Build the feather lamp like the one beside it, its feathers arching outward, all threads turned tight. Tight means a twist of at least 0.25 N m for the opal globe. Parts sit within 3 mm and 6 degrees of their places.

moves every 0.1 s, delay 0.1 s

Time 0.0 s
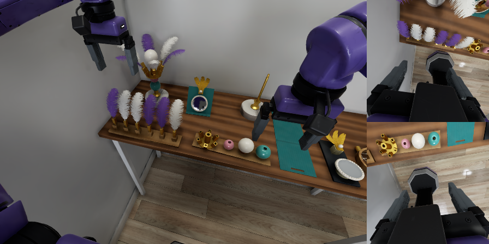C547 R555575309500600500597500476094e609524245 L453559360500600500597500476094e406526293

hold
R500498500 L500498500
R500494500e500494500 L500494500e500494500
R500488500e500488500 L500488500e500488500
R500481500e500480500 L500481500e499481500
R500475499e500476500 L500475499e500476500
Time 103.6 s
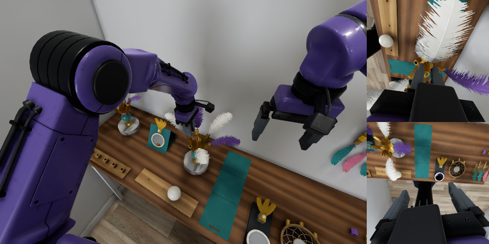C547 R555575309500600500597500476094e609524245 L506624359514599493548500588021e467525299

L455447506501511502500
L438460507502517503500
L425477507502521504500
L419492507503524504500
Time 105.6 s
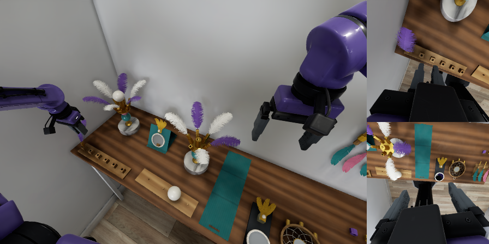C547 R555575309500600500597500476094e610524245 L380644369505599512595499467021e388546291

L451551506504517500500
L467545505503511500500
L482534504
hold
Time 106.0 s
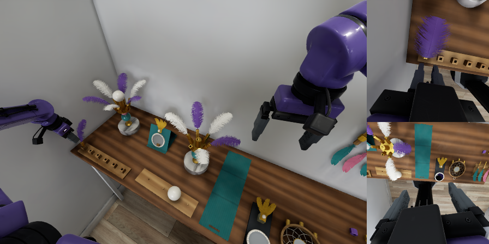C547 R555575309500600500597500476094e610524245 L367660370509599514588499453021e385562294

L498507501
hold
hold
hold
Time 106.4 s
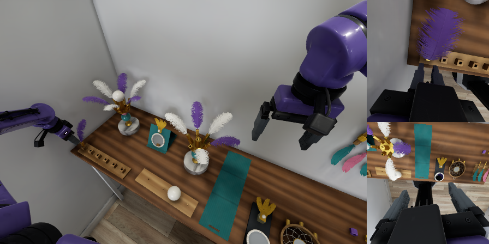C547 R555575309500600500597500476094e609524245 L366662371508599515588500452021e385563295

L500508501
L500516503
L501523504
L502525504
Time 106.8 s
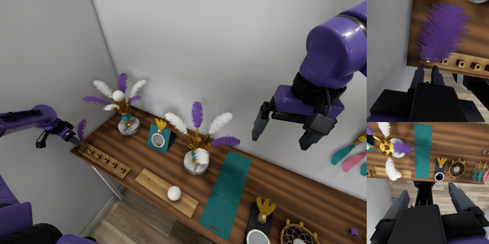C547 R555575309500600500597500476094e609524245 L367666371508599515588500452021e386566297

L502523503
L501519503
L501512501
hold
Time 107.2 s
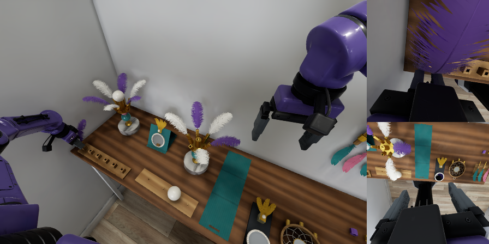C547 R555575309500600500597500476094e609524245 L367674372508599514588500453021e388571300

hold
L500500500500500500497
hold
L500500500500500500497
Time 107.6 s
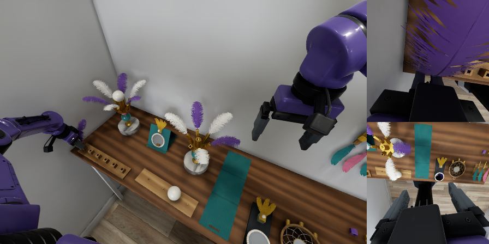C547 R555575309500600500597500476094e609524245 L367674372508599515588500453018e388571301

L500500500
L500500500500500500497
hold
L500500500500500500497
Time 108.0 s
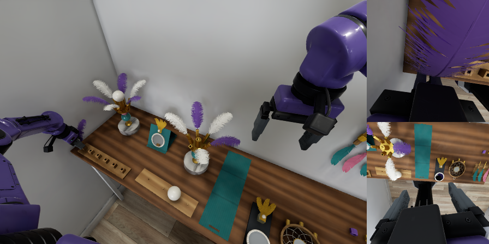C547 R555575309500600500597500476094e609524245 L367674372508599515588500453012e389571301

hold
hold
hold
L499499499504500498497
L499497498508500496500
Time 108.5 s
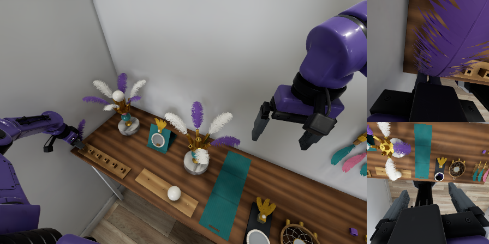C547 R555575309500600500597500476094e609524245 L367674372508599515588500453009e388571300

L499493498508500496500
L500488499
L503481499502501499500
L508476497500503500500
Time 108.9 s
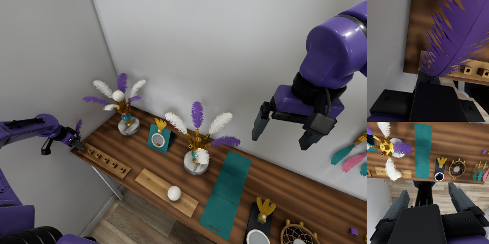C546 R555575309500600500597500476094e610524245 L367671372512597523588500452007e384569295

L523472493499512500497
L540472488498522501500e491481483
L556473483497534502500e493480483
L565473480496542504506e497480488
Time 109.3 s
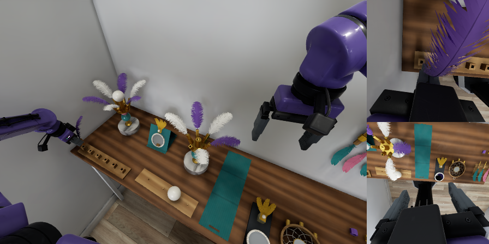C547 R555575309500600500597500476094e609524245 L376662369515597520579500439005e381562289

L570474479496548505500
L571475479496551505500
L571477480497553506500
L570478480498554506500
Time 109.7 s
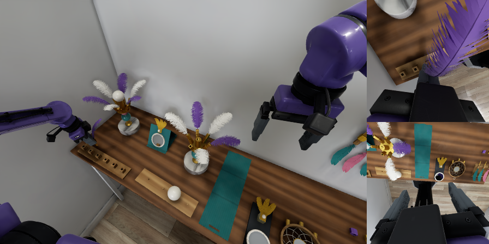C547 R555575309500600500597500476094e609524245 L400653363516598506533501406005e382554288

L571478482500555506500e516482513
L571478483500556506500e518483515
L571478484501556506500
L571479485502557505500
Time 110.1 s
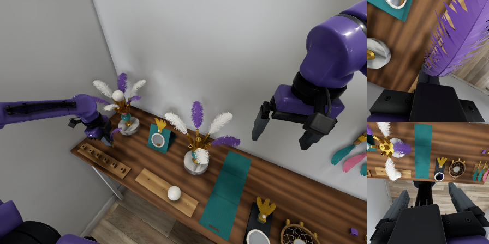C547 R555575309500600500597500476094e609524245 L424645357509600497467500405006e389548294

L571480486504557504500
L572480488505558504500
L572480489506558503500e530489520
L573480490506559502500e532492521
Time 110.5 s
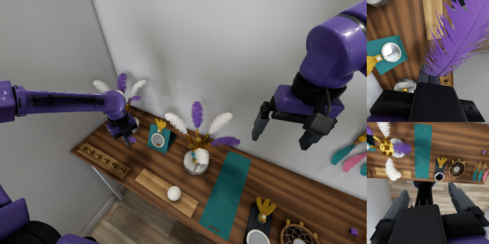C547 R555575309500600500597500476094e609524245 L449638352500600499414500449006e400542301

L574481491506559501500e530496520
L575482492506560499500
L575483493506560498500
L576485493506560497500
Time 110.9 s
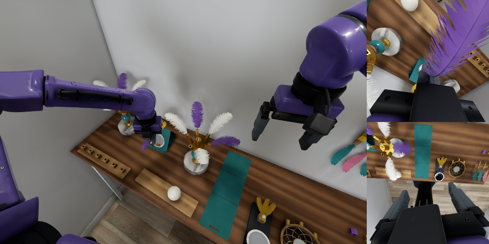C547 R555575309500600500597500476094e609524245 L475631349500600506402499518006e411540308

L572489495505557496500
L565495497504551495500
L550503499503538495500e522519517
L534510500502525496500
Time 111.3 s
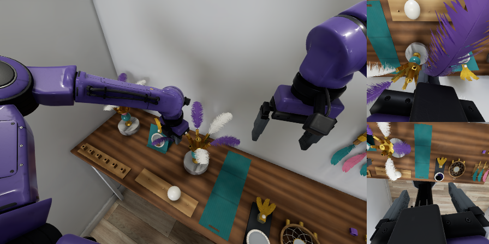C547 R555575309500600500597500476094e609524245 L499628348509599509434499576006e422544315

L518510501
hold
L502501501500501499500
hold
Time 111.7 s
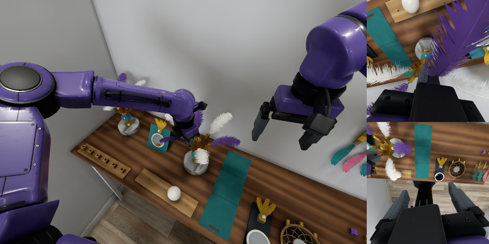C547 R555575309500600500597500476094e609524245 L506631348513599508447500585006e425547317

L500500500
hold
L500501501
L501502501
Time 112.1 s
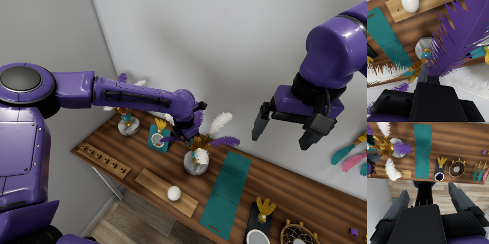C547 R555575309500600500597500476094e609524245 L506631348514599508447500585006e424547317

L502504502
L502506501
L502507501
L502507501
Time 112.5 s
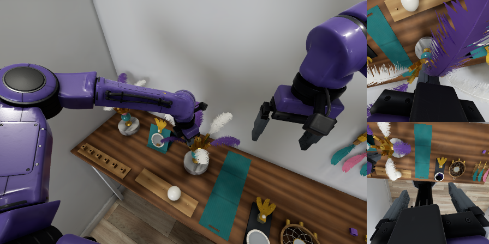C547 R555575309500600500597500476094e609524245 L507633349514599508447500585006e425548317

L503506502
L503507502
L502506501
L502506501
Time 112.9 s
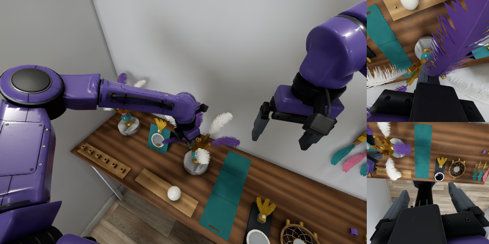C547 R555575309500600500597500476094e609524245 L508635349514599508447500585006e427549318

L502506501
L502507501
L502507501
L502505501
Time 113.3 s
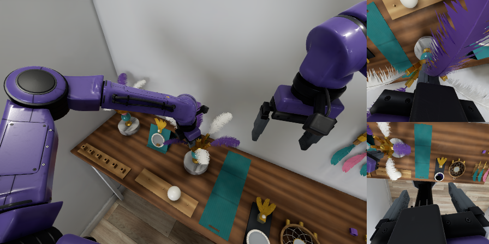C547 R555575309500600500597500476094e609524245 L508637350514599508447500585006e428550319

hold
hold
L500500500500500500515
hold
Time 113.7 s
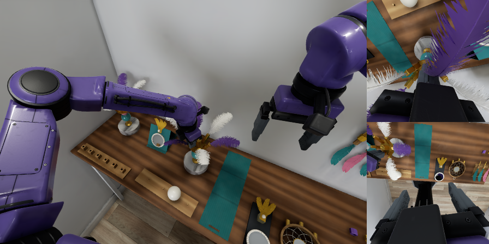C547 R555575309500600500597500476094e609524245 L509638350514599508447500585014e429550319

hold
L500500500
L500499500
L498490499
L497478498
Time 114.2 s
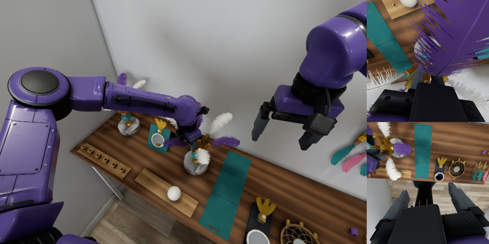C547 R555575309500600500597500476094e609524245 L509638350513599508447500585021e428550319

L495463497
L494454493500499501500e486480488
L491447484500492501500
L490445471499482502540
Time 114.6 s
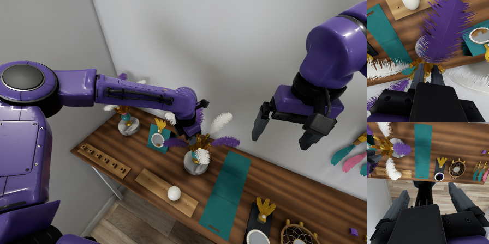C547 R555575309500600500597500476094e609524245 L507625348513599509447500585021e424543315

L487452457497467503540
L485464446496454503540
L483482443495445503517
L482496446494441503500
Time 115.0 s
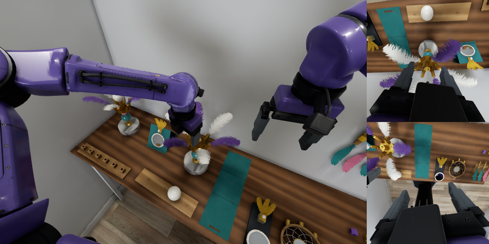C547 R555575309500600500597500476094e609524245 L503609334507599510417500556071e422527303

L480515454493440502500e509471474
L480531462493441501500e512480482
L480550472494447500500
L482564481495456500500
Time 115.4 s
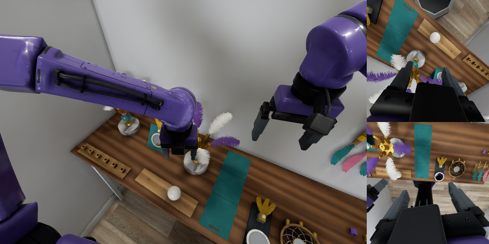C546 R555575309500600500597500476094e609524245 L496615318500600505401501488070e426519296

L486573489496468500500
L490577494497478499500
L494577498499487499500
L496574499500492499500e550529527
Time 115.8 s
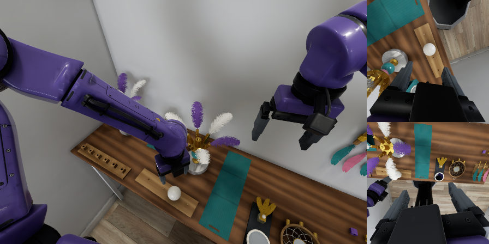C547 R555575309500600500597500476094e609524245 L491640314499600500413500451070e440523303

L498561499e545528521
L499546499
L500526500
L500512500500500500500
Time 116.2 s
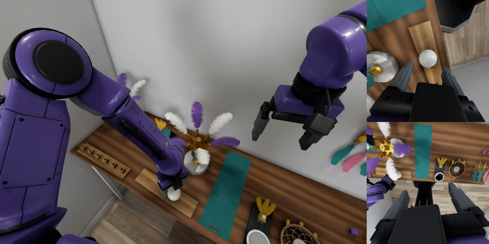C547 R555575309500600500597500476094e609524245 L490661313500600500415500447070e453532309

hold
hold
hold
L500508499
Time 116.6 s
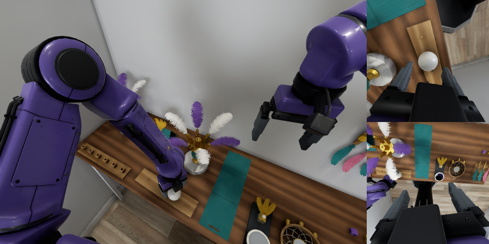C547 R555575309500600500597500476094e609524245 L491663314500600500415500447070e454532310

L501517498
L500526498
L500529499
L500527500
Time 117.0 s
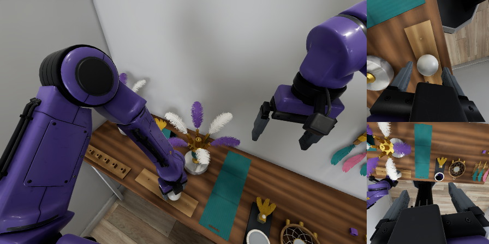C547 R555575309500600500597500476094e609524245 L491670313500600500415500447070e461537311

L500523500
L500514500
hold
hold
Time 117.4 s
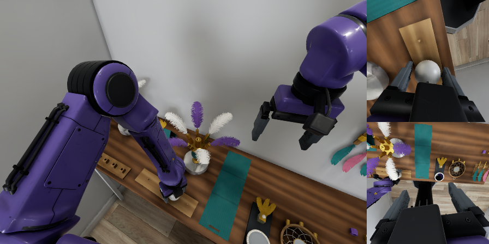C547 R555575309500600500597500476094e609524245 L491676313500600500415500447070e466541312

hold
hold
L500500500500500500479
hold
hold
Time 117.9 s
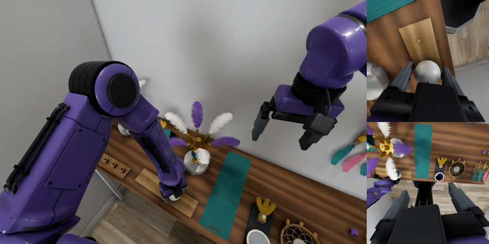C547 R555575309500600500597500476094e609524245 L491676313500600500415500447055e466541312

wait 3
L500496500
L500491500
L500484500
L500476500
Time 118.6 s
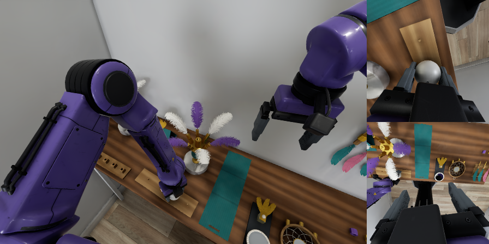C547 R555575309500600500597500476094e609524245 L491674313500600500415500447055e464539311

L500461499500498500500
L501445498500494500500
L502432497500487500500
L503425497500480500500e450459471
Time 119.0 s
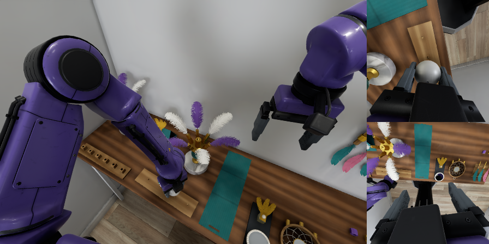C547 R555575309500600500597500476094e609524245 L491657313500600501419500442055e452528306

L506423499500471500500
L508423503499462500500
L513425510499453500500
L517428518499446500500
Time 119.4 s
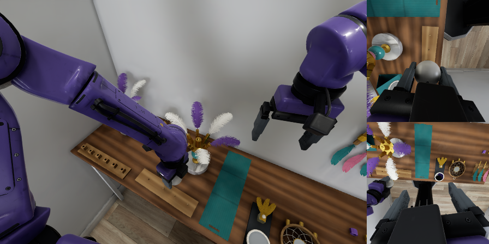C547 R555575309500600500597500476094e610524245 L494630314500600501450501414055e439514293

L522434527499441500500
L525443536499438500500
L529454547500436499500e534495488
L531467555500436499500
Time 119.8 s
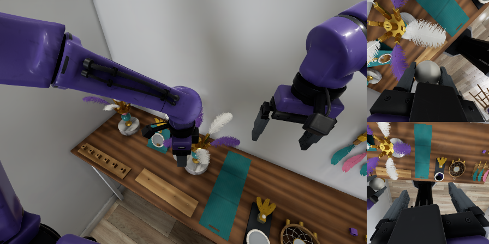C546 R555575309500600500597500476094e609524245 L501609326500600500521500402055e445509283

L532485562500439500500
L532504563500444500500
L528527557501455500500
L522545546502467500500
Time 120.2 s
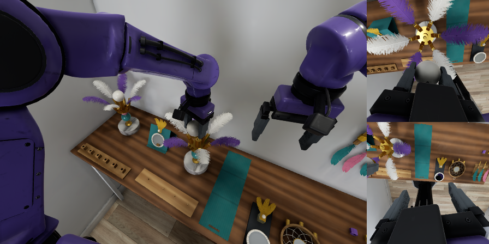C547 R555575309500600500597500476094e609524245 L512608346499600499579500438055e463516290

L513550529502480499500
L506543515
L501527505501497499500
hold
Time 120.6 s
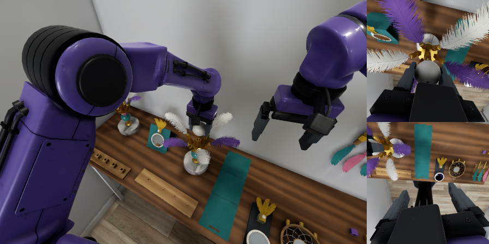C547 R555575309500600500597500476094e609524245 L516623354500600500588500453055e471525297

hold
hold
hold
hold
L499501500
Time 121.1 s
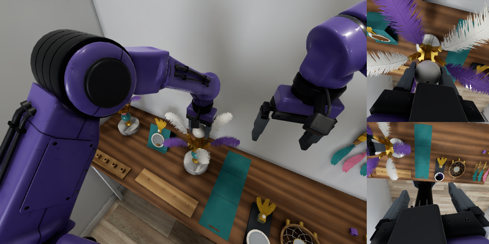C547 R555575309500600500597500476094e609524245 L516624354500600500588500453055e471526297

L499503500
L499505500
L500506500
L500507500
